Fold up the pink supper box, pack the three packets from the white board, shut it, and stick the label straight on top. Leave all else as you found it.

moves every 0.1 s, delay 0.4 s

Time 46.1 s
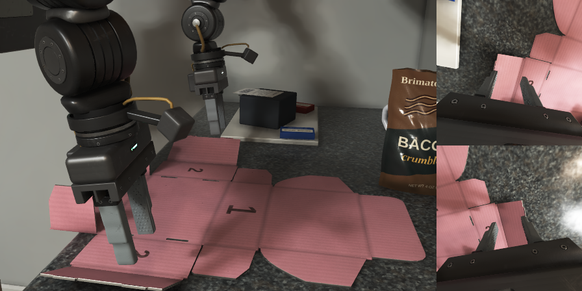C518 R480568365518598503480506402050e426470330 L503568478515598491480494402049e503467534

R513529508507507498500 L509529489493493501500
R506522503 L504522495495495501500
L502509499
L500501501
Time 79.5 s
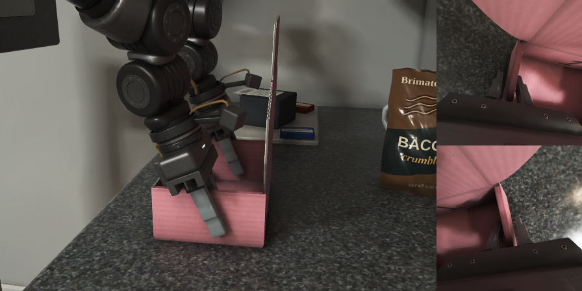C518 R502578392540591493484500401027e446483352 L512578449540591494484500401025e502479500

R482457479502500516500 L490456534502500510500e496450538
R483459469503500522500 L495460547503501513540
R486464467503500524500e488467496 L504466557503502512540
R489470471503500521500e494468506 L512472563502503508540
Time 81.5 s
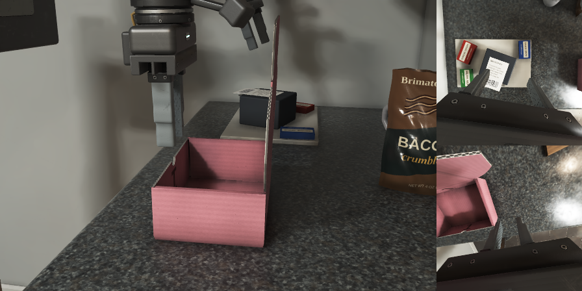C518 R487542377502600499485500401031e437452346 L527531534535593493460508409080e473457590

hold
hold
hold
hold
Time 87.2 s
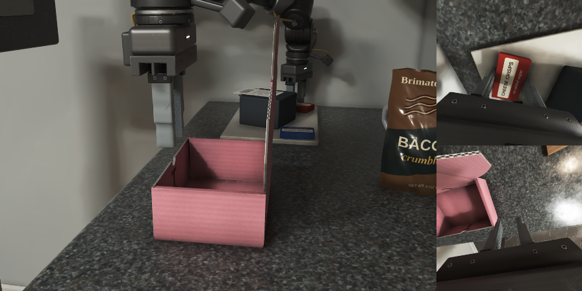C518 R487542377502600499485500401031e437452346 L558578577500600500442500418056e499490557

L474486451500481501500
L471494443500478500500e487491520
L468498438500476500500e492493511
L467499436499475500500e499490499
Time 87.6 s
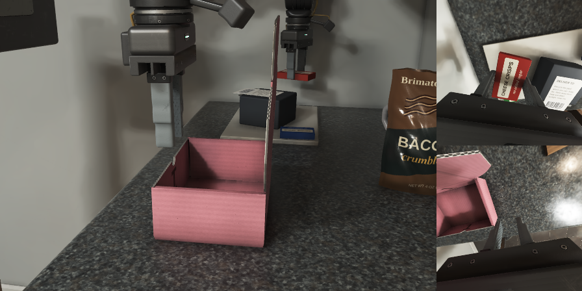C518 R487542377502600499485500401031e437452346 L555556574501600500447500415056e495472565

L466500436499475501500e503492493
L467500437499475501500e508491484
L468501438499475501500e511491478
L466501437499475501500e513494474
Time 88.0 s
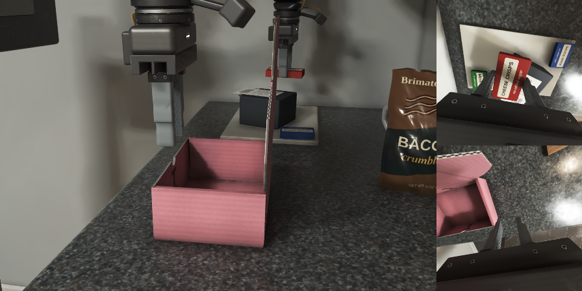C518 R487542377502600499485500401031e437452346 L544552552501600500474501403056e489467574

L466501437499476501500e515497469
L466500436499476501500e516492460
L467500436500475501500e516490454
L467500438500475501500e515495451
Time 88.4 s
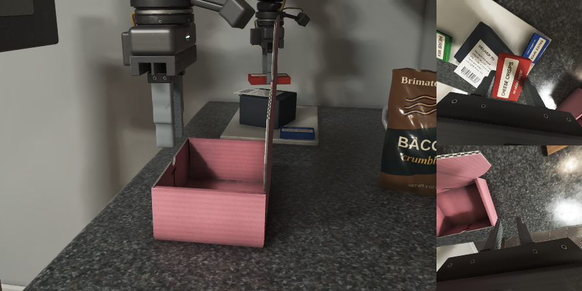C518 R487542377502600499485500401031e437452346 L530552525501600500510500401056e492463569

L468501438499476501500e513498448
L470501437499476501500e512502446
L476501438500477501500e509504442
L481502437500479500500e503495436
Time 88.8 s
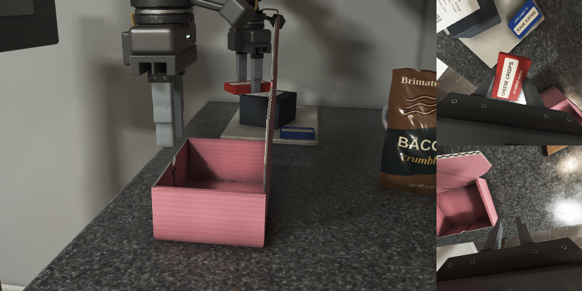C518 R487542377502600499485500401031e437452346 L516552500501600500544500410056e498460553

L488503435500480500500e498494434
L494503435499481500500e495501438
L496504435499482500500e492508439
L498504436499482500500
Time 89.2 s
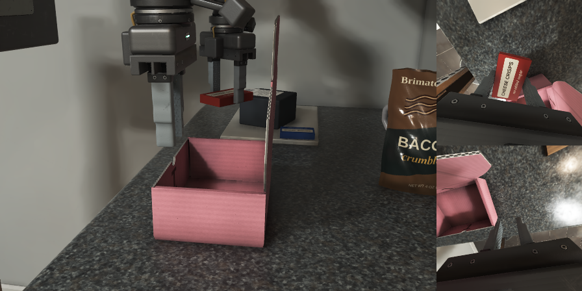C518 R487542377502600499485500401031e437452346 L504552474500600500572500430056e503460530

L498504436500482500500
L498504436500483500500
L498505436500483499500
L499504439499484499500
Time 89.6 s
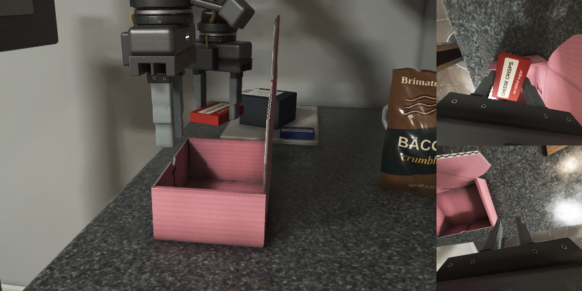C518 R487542377502600499485500401031e437452346 L500553447500600500588500453056e501460503

L499502462499490500500
L500500486
L502500501
L502500503499500499500
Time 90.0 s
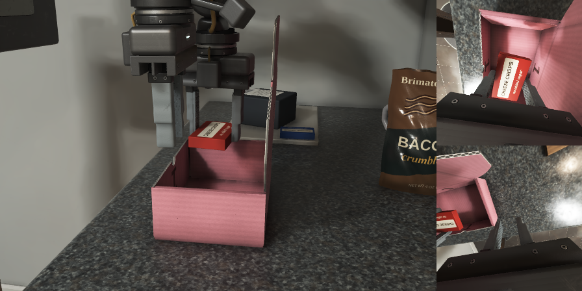C518 R487542377502600499485500401031e437452346 L499555419500600501597500477056e492466476

hold
hold
L500522499
L501544500e498526494
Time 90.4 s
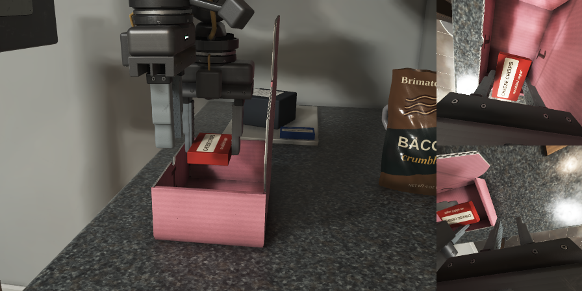C518 R487542377502600499485500401031e437452346 L499556410500600500599500486056e486469467

L501552501e497533493
Re501500501 L502546500e495532493
L501537500
L500527500500500500514
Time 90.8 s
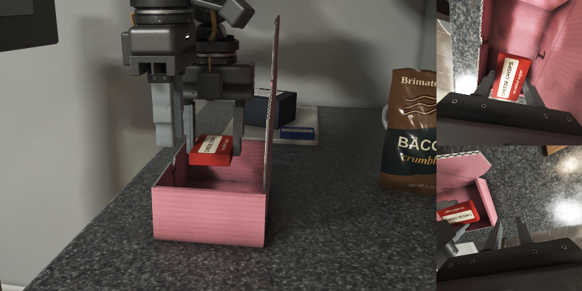C518 R487542377502600499485500401031e437452346 L499559409501600499599499486056e486471467

L500512500
hold
hold
hold
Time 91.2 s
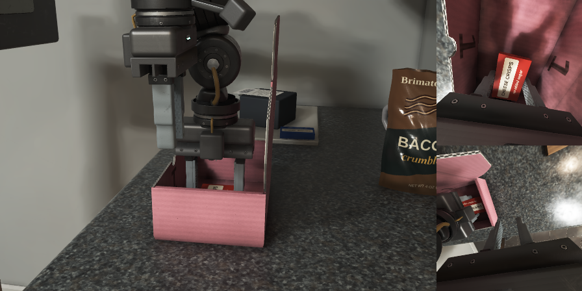C518 R487542377502600499485500401031e437452346 L500579410500600500599500486056e484484464

L500500500
hold
hold
L499475500
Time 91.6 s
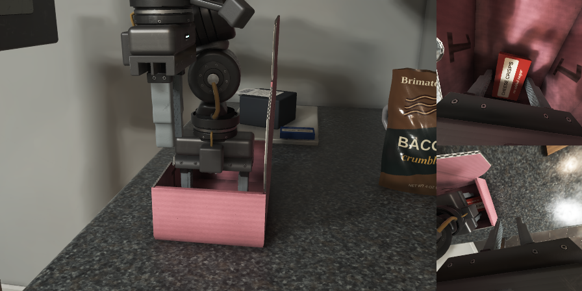C518 R487542377502600499485500401031e437452346 L500582410500600500599500486070e484487463

L499450501
L500438505
L498445511501501500500
L499459527501505500500e515465529
L501476545500509500500e523473545
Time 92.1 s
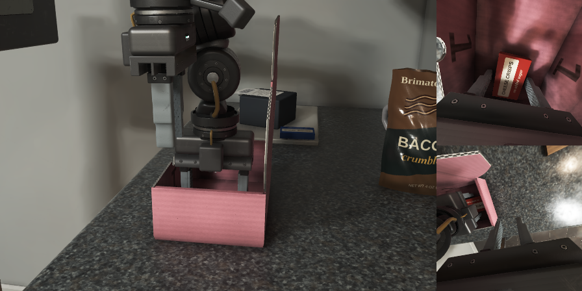C518 R487542377502600499485500401031e437452346 L499579409500600500599500486070e484485464

L502488561500511501500e528481561
L502495570500513501500e526488566
L502498574500514501500e522490570
L501498573500514501500
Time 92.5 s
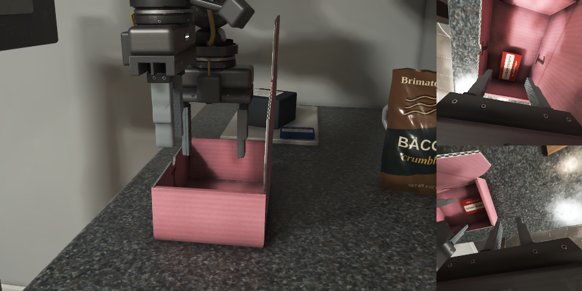C518 R487542377502600500485500401031e437452346 L499556417501600500598499481070e492465478

L501498572501514500500
L504499572501515500497
L507501571501516501500
L510502571501517501500e495498567
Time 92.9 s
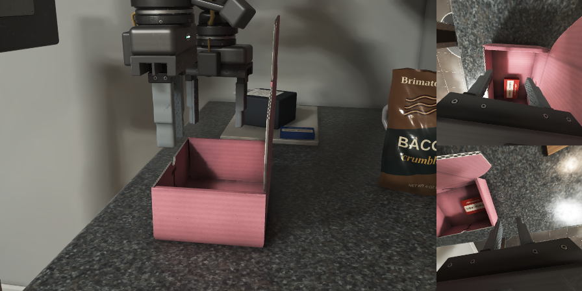C518 R487542377502600499485500401031e437452346 L500554442501600499594499466070e500462499

L512503571500519500500e489497566
L514503570500520500500
L515503570501521500500
L516503569501521500500
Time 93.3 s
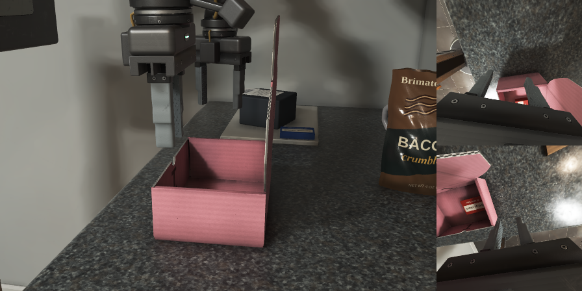C518 R487542377502600500485500401031e437452346 L502553472500600499584499446067e503460528

L517503569501521500500e475505555
L517504569500521500500e472504551
L516503570500521500500
L516503569501521500500
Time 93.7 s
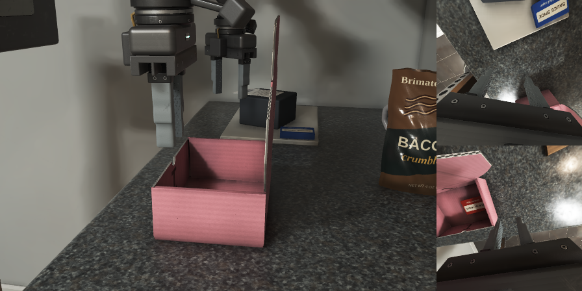C518 R487542377502600499485500401031e437452346 L508554501500600499565499424067e497460556

L516503569501522499500
L517503570501522499500
L517503569501521499500e479508523
L517503570501521500500e483505517
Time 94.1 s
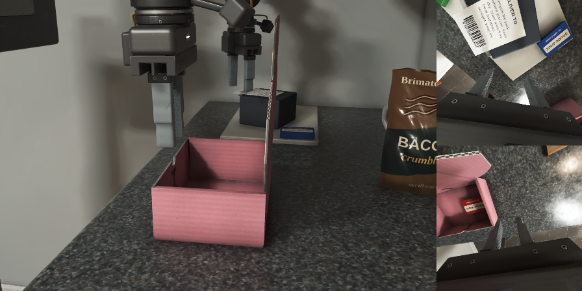C518 R487542377502600499485500401031e437452346 L516556530500600499540499408067e486463578

L518503569501521500500e488508512
L517503565501520499500
L511501542501513499500
L504500515
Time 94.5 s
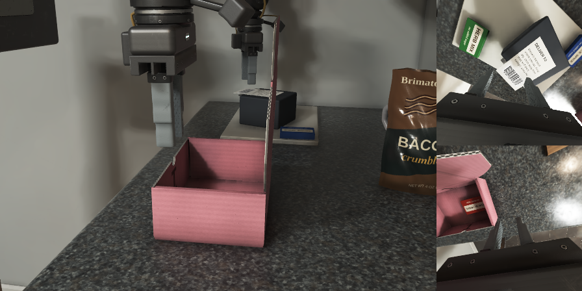C518 R487542377502600499485500401031e437452346 L522557560500600499510499401067e475467591

hold
hold
hold
hold
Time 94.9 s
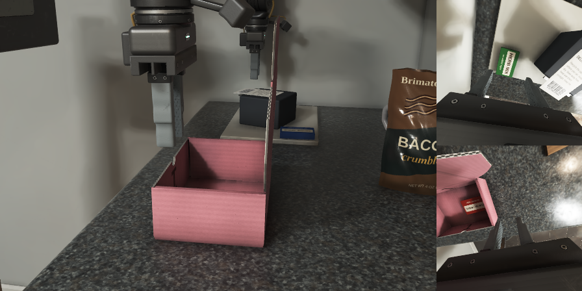C518 R487542377502600499485500401031e437452346 L528559585500600499485499401067e471470595

L501500501
hold
L501500500
hold
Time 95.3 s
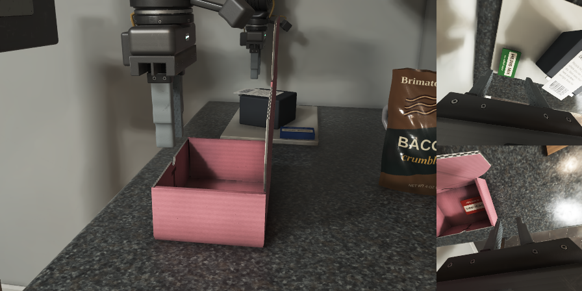C518 R487542377502600499485500401031e437452346 L529558585500600500484500401067e472470595

L500500499
hold
L500500500
L500510500500500500503
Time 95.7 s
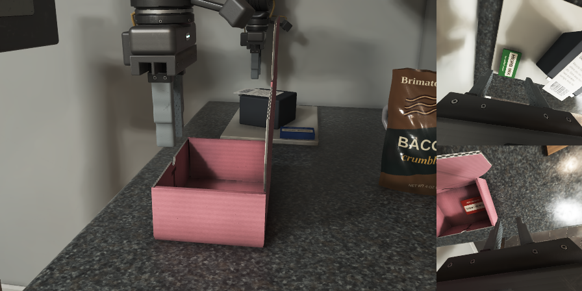C518 R487542377502600499485500401031e437452346 L529558585500600500484500401067e472470595

L501529499e505517498
L501542500e508524495
L501543501e507522495
L501535500e505519496
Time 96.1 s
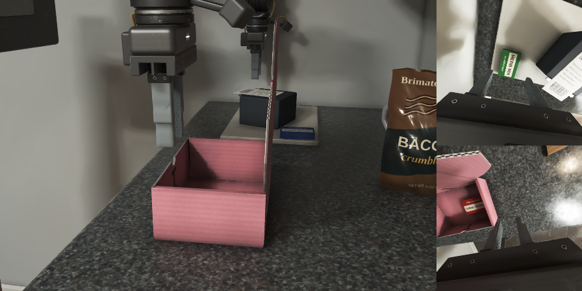C518 R487542377502600499485500401031e437452346 L529559585500600500484500401067e472470595

L499525500e502516498
L499515500e502509499
hold
hold
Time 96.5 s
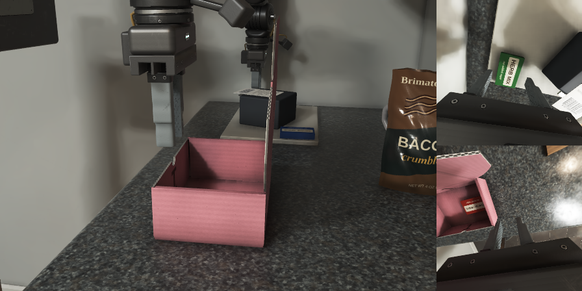C518 R487542377502600499485500401031e437452346 L530573585500600500484500401070e475478593

hold
L500500500500500500497
hold
hold
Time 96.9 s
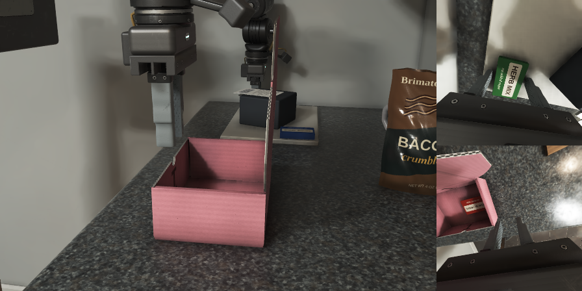C518 R487542377502600499485500401031e437452346 L529581585500600500484500401070e476482592

L499500499500500500497
hold
L500500500500500500497
hold
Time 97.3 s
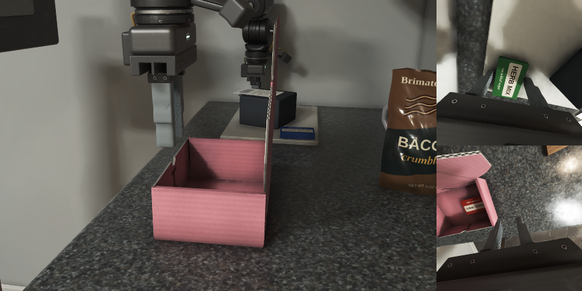C518 R487542377502600499485500401031e437452346 L530581585500600500484500401067e476482592

L500500500500500500497
hold
L500499500500500500497
hold
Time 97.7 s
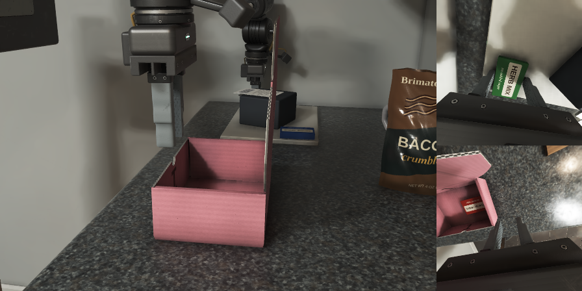C518 R487542377502600499485500401031e437452346 L530581585500600500484500401061e476482592

L500500500500500500497
hold
hold
hold
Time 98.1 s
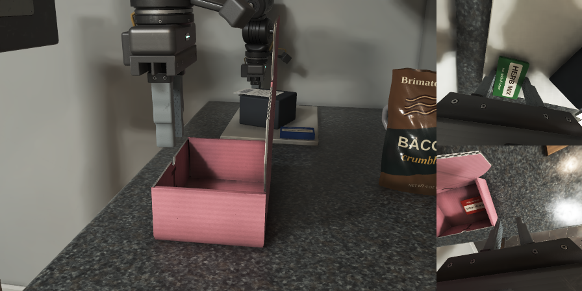C518 R487542377502600499485500401031e437452346 L530581585500600500484500401055e476482592

L499500500500500500497
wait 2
L500500500
L500496500
L500476500
L500453499
L499442497
L497445492500498500500
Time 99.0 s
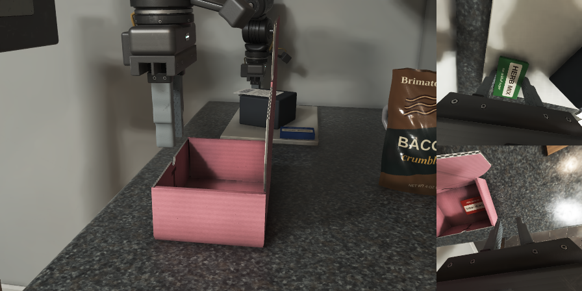C518 R487542377502600499485500401031e437452346 L529581585500600500484500401053e476482592

L494459478500492500500e496484502
L491473461500486501500e500483498
L487487446500482501500e506487493
L485495436500479501500e512489488
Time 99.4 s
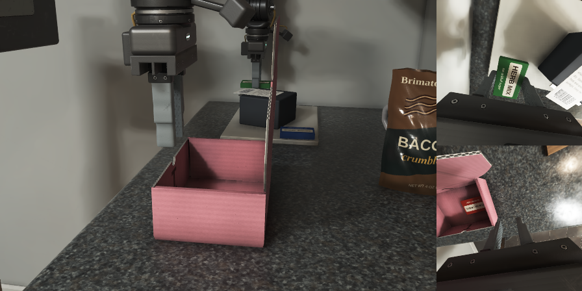C518 R487542377502600499485500401031e437452346 L529562584501600500484500401053e473477595

L483499432500477501500e518490482
L483499431499476500500e521491478
L483500431499476500500e524492473
L484500431499477500500e527486465
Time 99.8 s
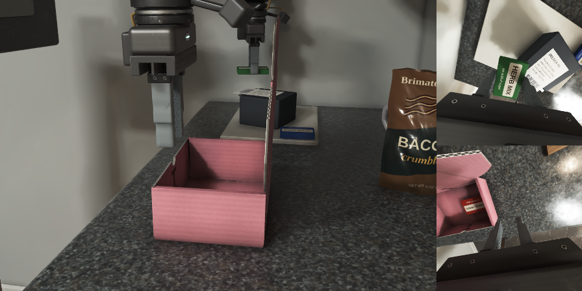C518 R487542377502600499485500401031e437452346 L524552563501600500509500400053e474469593

L483500431499477501500e529485458
L483499430499476501500e529489455
L483500430499476501500e529494449
L483500430499477500500e527495445
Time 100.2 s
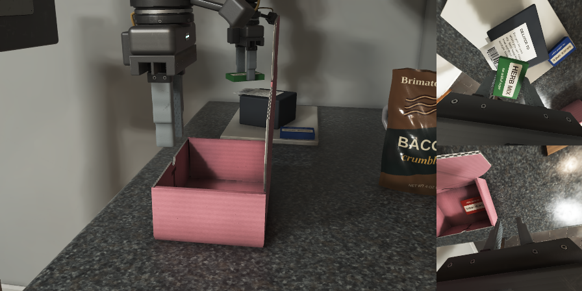C518 R487542377502600499485500401031e437452346 L518552538501600500538500408053e481466585

L483500432500477500500e524496443
L483500433500477500500e521499440
L485500431499477500500e517500437
L487501431499478500500e511494433
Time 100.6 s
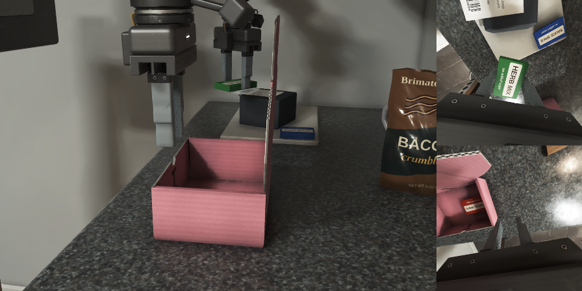C518 R487542377502600499485500401031e437452346 L511552510500600500567500426053e493461566

L491502433499481501500e505492433
L495503435500483500500e502498436
L498505436500485500500e499506438
L500507436499487500500e495510439
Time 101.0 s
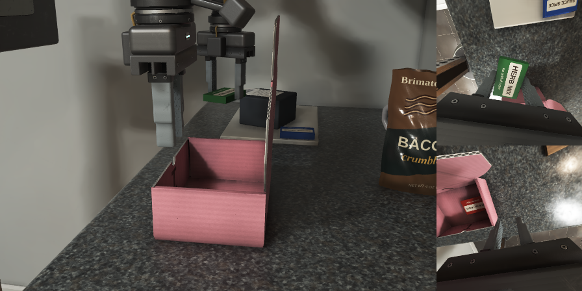C518 R487542377502600499485500401031e437452346 L504552481501600500587500451053e501460541

L503507437499488500500e491512441
L503507440499488500500e487511442
L502504462e490507463
L500501487500498499500e497504489
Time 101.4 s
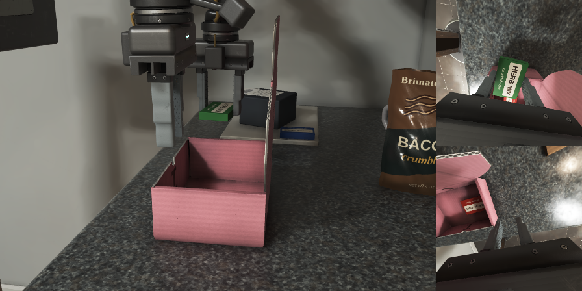C518 R487542377502600499485500401031e437452346 L502554454500600501596500473053e502460512

L501499501e500500500
Le501501502
L501500502499500500500
hold
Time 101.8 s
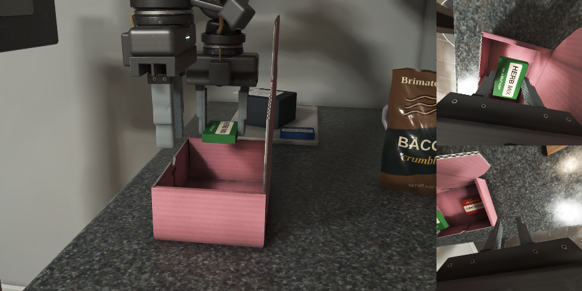C518 R487542377502600500485500401031e437452346 L502556433500600500599500486053e498464490

hold
hold
hold
L499499501
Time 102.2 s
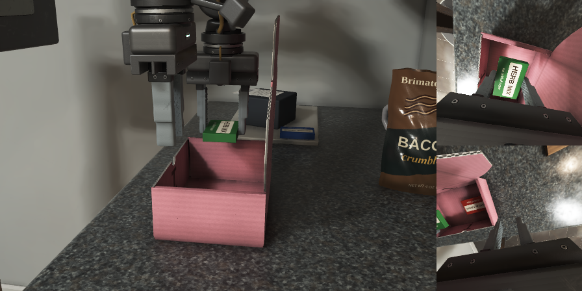C518 R487542378502600499485500401031e437452346 L503556434500600500599500486053e498464491

L499499501
hold
hold
L501522500
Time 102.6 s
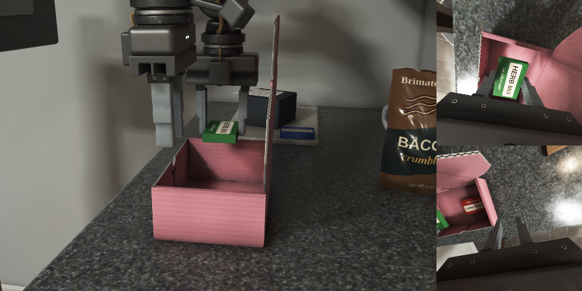C518 R487542377502600499485500401031e437452346 L503556434500600500599500486053e498465491

L501544500
L501552500e501534492
L502547499e500529492
L501537499
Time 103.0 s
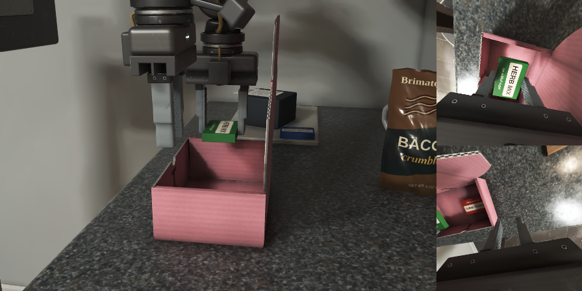C518 R487542377502600499485500401031e437452346 L503557434500600499599500486053e498464491

L500526500500500499513
L499513500
L499505500
hold
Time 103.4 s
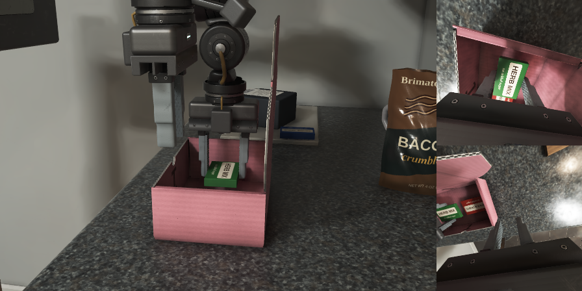C518 R487542377502600499485500401031e437452346 L503577434500600500599500486053e498477488

hold
hold
L500475500
L499450501
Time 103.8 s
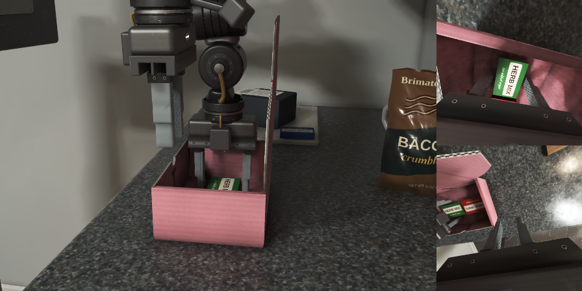C518 R487542377502600499485500401031e437452346 L503583434501600500599499486066e498483487

L499440503500501500500
L497446509500503501500e500459513
L497460525500508501500
L498473542501513500500
L500486557501517500500
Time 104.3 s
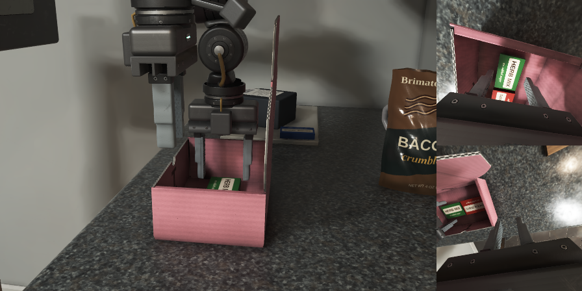C518 R487542377502600499485500401031e437452346 L503573434501600500599499486066e499476489

L501494566500521501500
L507498567500524501500
L515500562500527500500e500493558
L527501556500530500500e497495549
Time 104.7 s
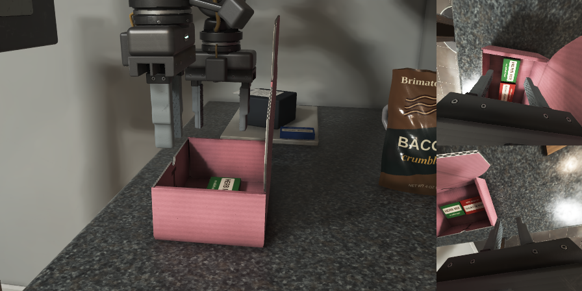C518 R487542377502600500485500401031e437452346 L502555443501600500597499475066e500462500

L537503551501533500500e495496542
L545505548501536500500e495499534
L550506547500538500500e497507527
L552506546500538500500e498511523
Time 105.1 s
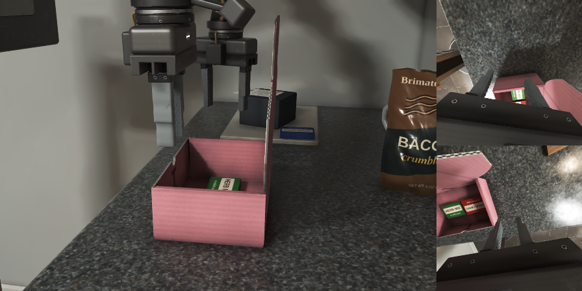C518 R487542378502600499485500401031e437452346 L506554470500600499583499444066e502458526

L552507547500537499500e499514518
L552506546500538499500e501515510
L549505542501536499500e503515501
L531504527501523499500
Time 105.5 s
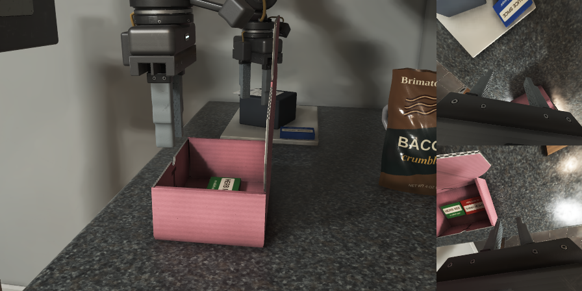C518 R487542377502600499485500401031e437452346 L524555491500600499545500411066e501458541

L511502509
hold
hold
L500499499
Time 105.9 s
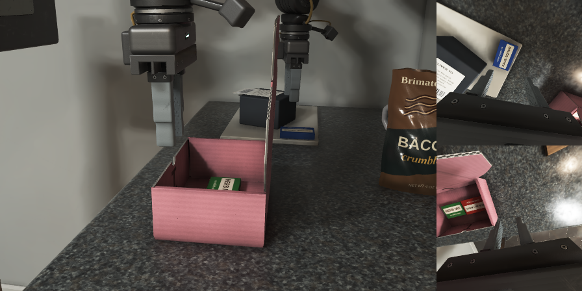C518 R487542377502600499485500401031e437452346 L545558510500600499494499400066e501464546

hold
hold
hold
hold
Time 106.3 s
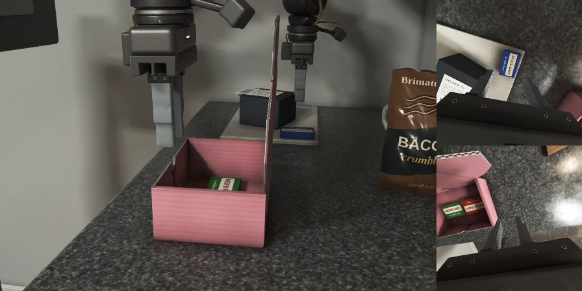C518 R487542377502600499485500401031e437452346 L548558512500600500486500401066e501465545

L499500499
hold
hold
hold
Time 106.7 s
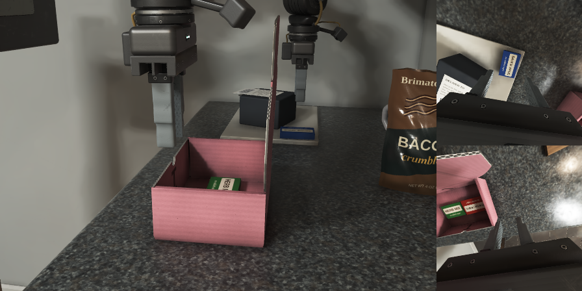C518 R487542377502600499485500401031e437452346 L548558512500600500486500401066e501465545

L500520500
L501539499500501500500e505530496
L501545500e505535497
L501540500
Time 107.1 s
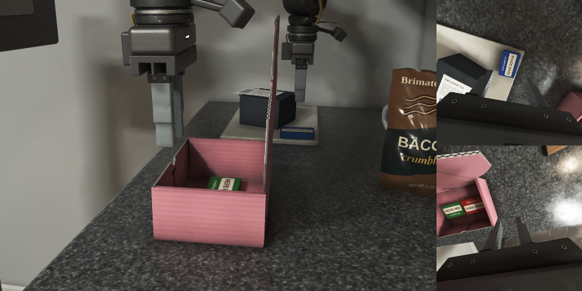C518 R487542377502600499485500401031e437452346 L548558512500600500486500401066e501465545

L500530500
L499520500
L499509500
L499503500
